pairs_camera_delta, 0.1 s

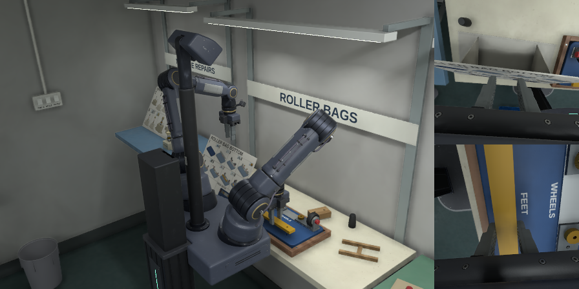R 240 309 1704, 6 92 38, 82 -26 51, 31. L 64 -39 1992, 5 92 38, 57 28 -77, 32. Base. Camera 1030, -6 -92 -38

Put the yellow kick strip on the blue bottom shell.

R: position x=+0 y=+8 z=+4 rotation rx=+0.1 ry=+0.0 rz=+0.0 grip=-12 | L: position x=+0 y=+0 z=+0 | base forward=+0 left=+0 turn_left=+0.0
